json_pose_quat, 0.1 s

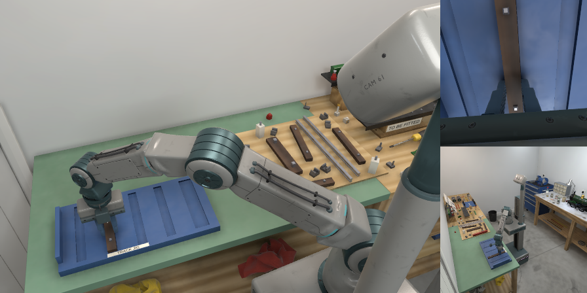R 462 509 37, 0 0 -100, -7 -100 0, 23. Camera -251 472 846, 72 -30 -63, -40 -92 -1
{"arm": {"position": [0.462, 0.509, 0.037], "rotation": [0.001, 0.999, -0.036, 0.001], "gripper": 0.023}}

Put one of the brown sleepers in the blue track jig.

{"arm": {"position": [0.463, 0.509, 0.036], "gripper": 0.000}}
